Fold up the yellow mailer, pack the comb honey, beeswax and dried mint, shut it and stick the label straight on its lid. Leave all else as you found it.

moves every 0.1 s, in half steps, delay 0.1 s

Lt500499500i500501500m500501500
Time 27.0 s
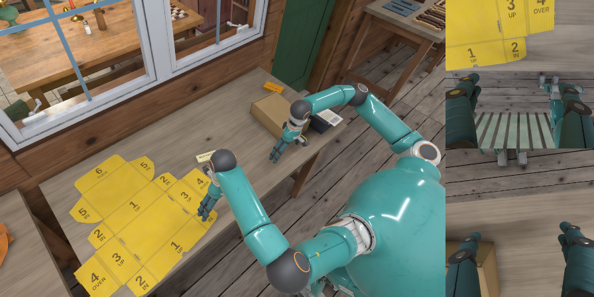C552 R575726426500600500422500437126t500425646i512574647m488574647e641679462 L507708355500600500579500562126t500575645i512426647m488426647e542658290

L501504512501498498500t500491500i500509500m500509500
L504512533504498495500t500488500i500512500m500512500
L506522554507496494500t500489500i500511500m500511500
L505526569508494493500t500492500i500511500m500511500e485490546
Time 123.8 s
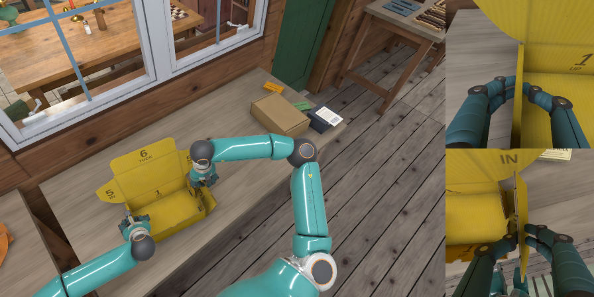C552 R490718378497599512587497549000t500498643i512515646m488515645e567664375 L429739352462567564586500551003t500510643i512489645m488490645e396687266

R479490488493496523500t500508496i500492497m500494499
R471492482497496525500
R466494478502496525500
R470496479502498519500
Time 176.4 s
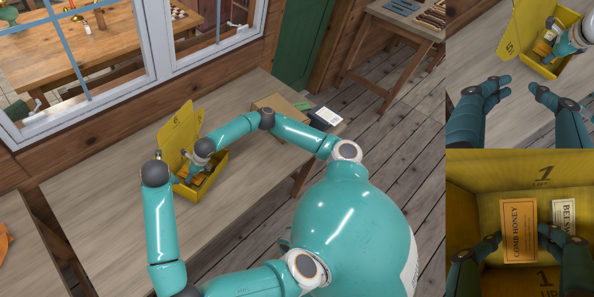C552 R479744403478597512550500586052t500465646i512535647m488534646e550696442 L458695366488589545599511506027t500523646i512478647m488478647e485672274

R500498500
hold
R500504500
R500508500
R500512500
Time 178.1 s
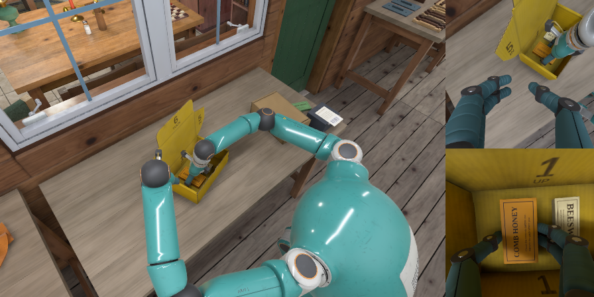C552 R479746403478597512550500586054t500464646i512536647m488535647e550697442 L458695366488589545599511506027t500523646i512478647m488478647e485672274

Rt500498500i500502500m500502500
Rt500497500i500503500m500503500
Rt500495500i500504500m500505500
Rt500494500i500505500m500507500
Rt500496500m500507500
hold
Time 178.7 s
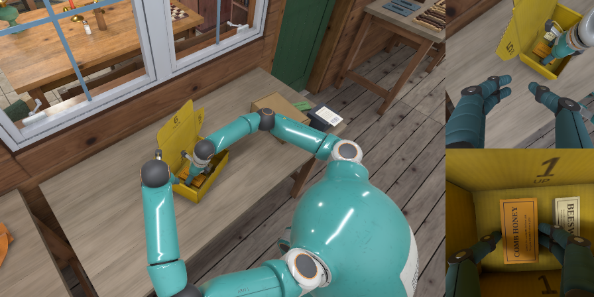C552 R479746403478597512550500586065t500459646i512540647m488541646e550697442 L458695366488589545599511506027t500523646i512478647m488478647e485672274

Rm500504500
Rm500500501
Rm500498500
R500496500
R500484500501500498500
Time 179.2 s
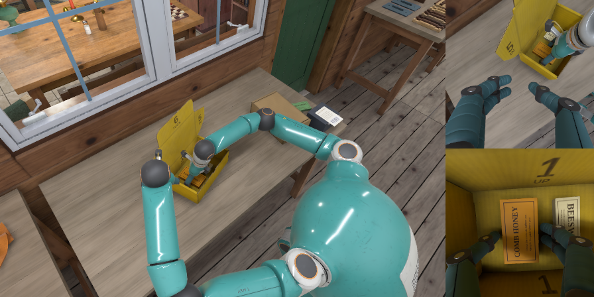C552 R479746403478597512550500586067t500458646i512542647m488543647e550697442 L458695366488589545599511506027t500523646i512478647m488478647e485672274

R498470499m500498500
R498466499m500499500
R500472500500502500500
hold
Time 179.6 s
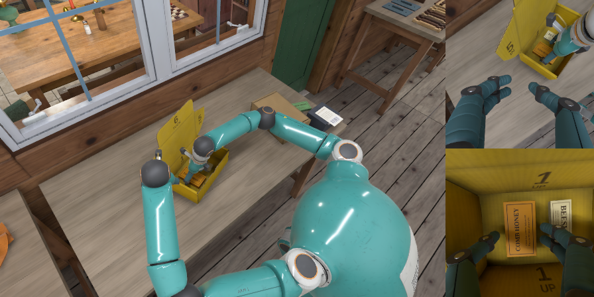C552 R479739403479597513551500586067t500458646i512542647m488542647e550694441 L458695366488589545599511506027t500523646i512478647m488478647e485672274

R499496502
hold
R500500500
R500496500t500497500i500503500m500503500
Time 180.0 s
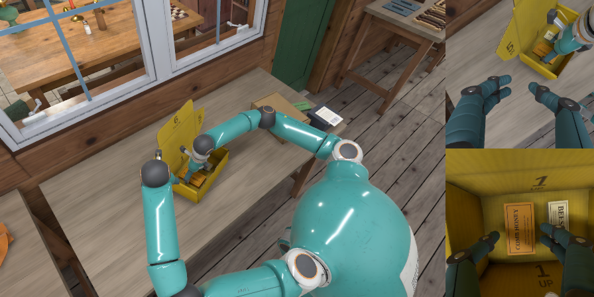C552 R479739403479597513551500586067t500458646i512542647m488542647e550693441 L458695366488589545599511506027t500523646i512478647m488478647e485672274

R500476500499500497500
R504450502497500496500
R510430511497500496500m500501500
R522424528498500495500
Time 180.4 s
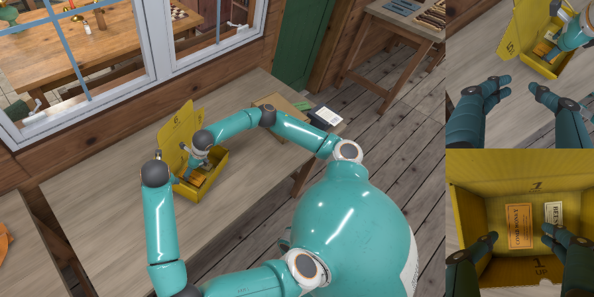C552 R480729404481598511551500586072t500455646i512544647m488544647e550689441 L458695366488589545599511506027t500523646i512478647m488478647e485672274

R540438552
R555458572500498500500e553472567
R559480587500494500500e568476576 Le500500500
R557492591499492497500e569486570
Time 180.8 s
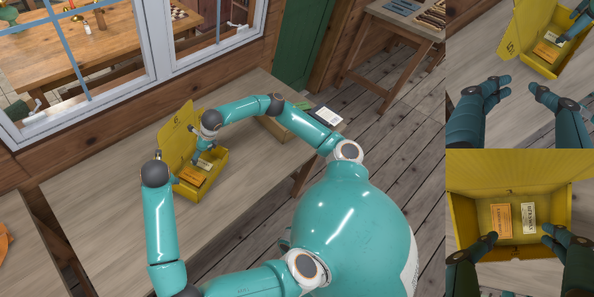C552 R491719418481598511549500587072t500455646i512544647m488544647e561682453 L458695366488589545599511506027t500523646i512478647m488478647e485672274

R555500594500492496500
R555498594499490497500
R557500595499490497500
R557500595499490497500
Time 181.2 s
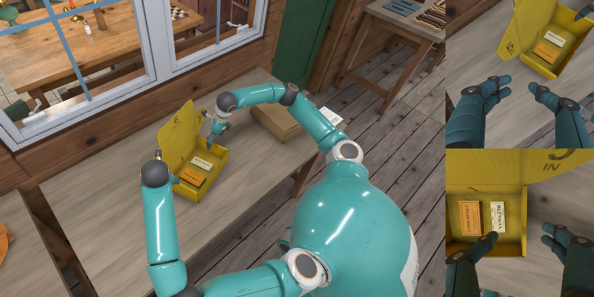C552 R503719438483598509543499590072t500455646i512544647m488544647e577683466 L458695366488589545599511506027t500523646i512478647m488478647e485672274

R555500594499490497500
R556500593501490498500
R564500585501488498500
R573500576499486497500
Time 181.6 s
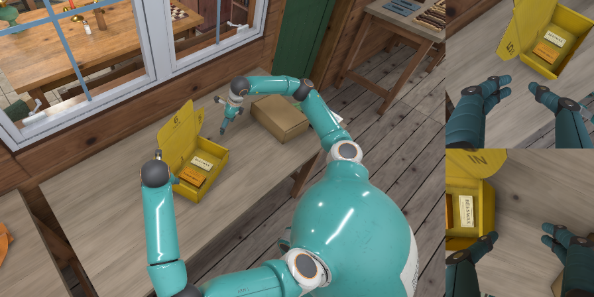C552 R516719458483598508535499594072t500455646i512544647m488544647e595684474 L458695366488589545599511506027t500523646i512478647m488478647e485672274

R582500570499484497500
R588500561499482497500
R590500558499480497500
R592500559500480496500
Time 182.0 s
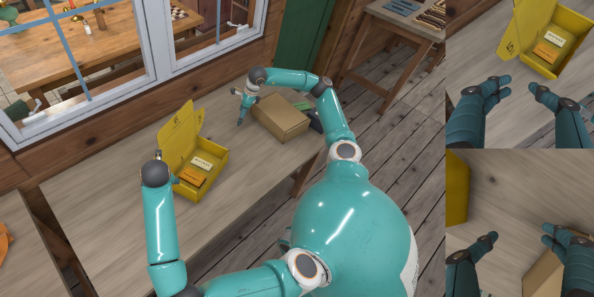C552 R535719472483598505522499597072t500455646i512544647m488544647e616683478 L458695366488589545599511506027t500523646i512478647m488478647e485672274

R592500559500480496500
R594500559499480497500
R594500559499480497500
R593500561500480496500
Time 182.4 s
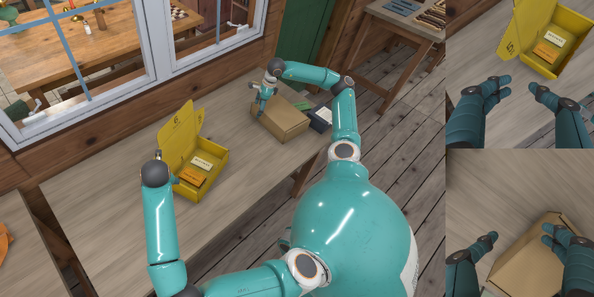C552 R555719485485599502508499600072t500455646i512544647m488544647e636680475 L458695366488589545599511506027t500523646i512478647m488478647e485672274

R591502560500480496500
R590502558499480497500
R592500559499480497500
R592500559499480497500
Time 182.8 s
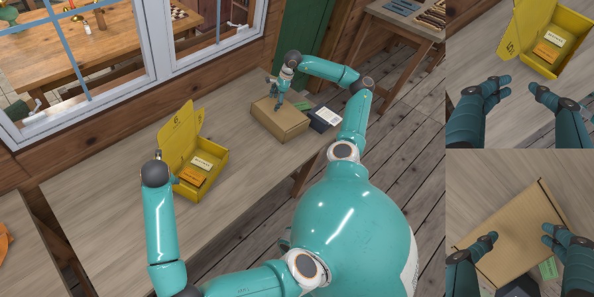C552 R575720497487599500493499600072t500455646i512544647m488544647e651674468 L458695366488589545599511506027t500523646i512478647m488478647e485672274

R592500559499480497500e540490477
R592500559500480496500
R592500559500480496500
R590506558500482496500
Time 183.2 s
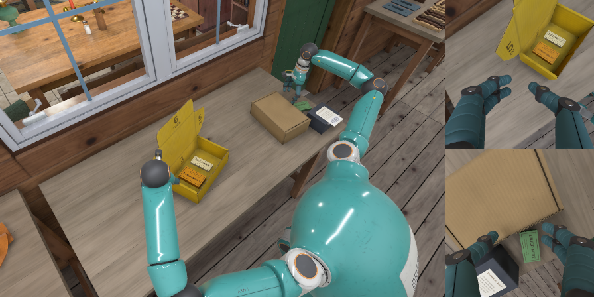C552 R595720510489599498478500598072t500455646i512544647m488544647e658672463 L458695366488589545599511506027t500523646i512478647m488478647e485672274

R580524551501484498500
R565544540501490498500
R544562523501494498500
R520570509
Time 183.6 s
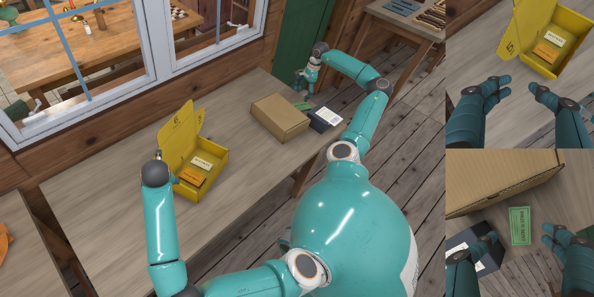C552 R610728519490599497470500595072t500455646i512544647m488544647e661671461 L458695366488589545599511506027t500523646i512478647m488478647e485672274

R505560503
R502542501
R500522500
hold
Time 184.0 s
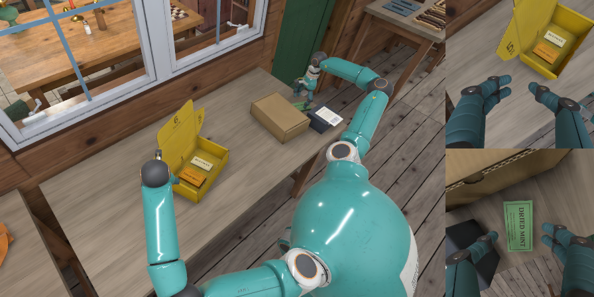C552 R610738519490600497470500595072t500455646i512544647m488544647e661671461 L458695366488589545599511506027t500523646i512478647m488478647e485672274

hold
Rt500499500i500501500m500501500
R500502500t500496500i500504500m500504500
R500506500
R502510501
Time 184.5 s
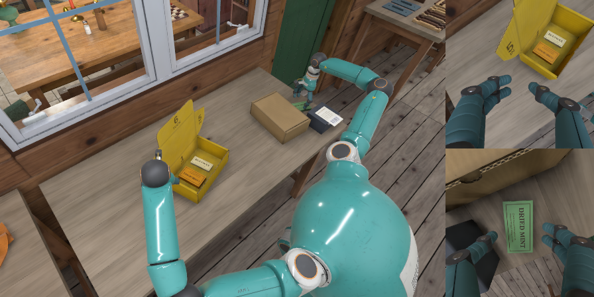C552 R610739519490600497470500595077t500452646i512547647m488547647e661671461 L458695366488589545599511506027t500523646i512478647m488478647e485672275

R502512501
R502512501
R502512501
R502512501
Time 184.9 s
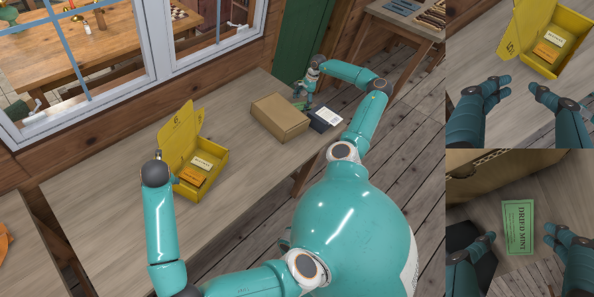C552 R611741519491600497470500595079t500451646i512548647m488548647e661672461 L458695366488589545599511506027t500523646i512478647m488478647e485672275

R502512501e504508502
R502510501499502502500
R502510501
R502512501
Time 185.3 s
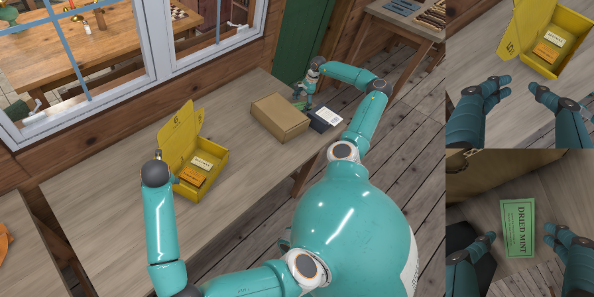C552 R611744519490599497471500596079t500451646i512548647m488548647e661673462 L458695366488589545599511506027t500523646i512478647m488478647e485672274

R502512501
R502512501
R502510501
R502510501
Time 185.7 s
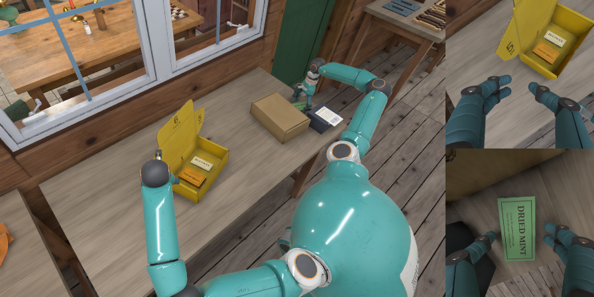C552 R611746520490599497471500596079t500451646i512548647m488548647e661673462 L458695366488589545599511506027t500523646i512478647m488478647e485672274

R502512501
R502512501
R500500500
hold
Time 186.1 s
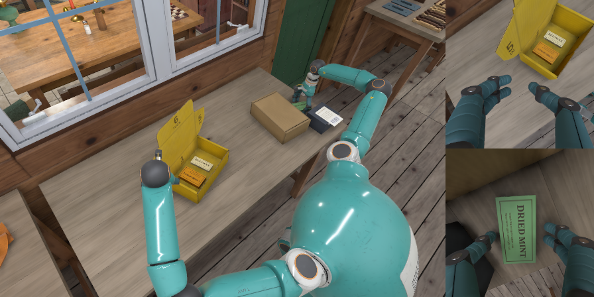C552 R612747520490599497471499596079t500451646i512548647m488548646e661673462 L458695366488589545599511506027t500523646i512478647m488478647e485672274

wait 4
Rt500503500i500498500m500497501
Rt500506499i500496499m500495500
Rt500505500i500496500
Rt500503500i500495500m500495500
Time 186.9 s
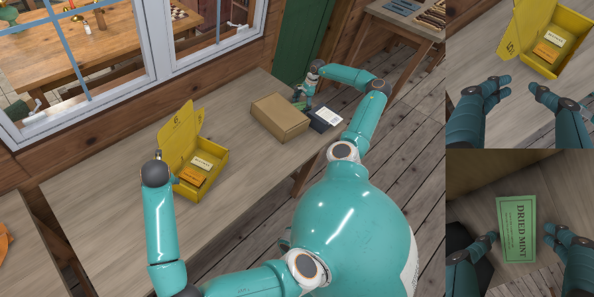C552 R612747520490599497471500596074t500455645i512546647m488546647e661673462 L458695366488589545599511506027t500523646i512478647m488478647e485672274

Rt500504500i500495500m500495500
Rt500504500i500495500m500495500
Rt500504500i500495500m500495500
Rt500505500i500495500m500495500
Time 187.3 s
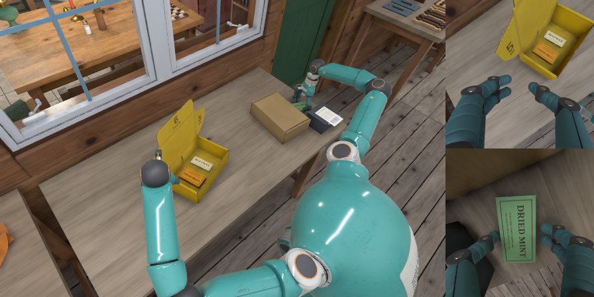C552 R612747520490599497471500596065t500459645i512540647m488541646e661673462 L458695366488589545599511506027t500523646i512478647m488478647e485672274

Rt500505500i500495500m500495500
Rt500505500i500495500m500495500
Rt500501500i500495500m500495500
Rt500499500i500501500m500495500
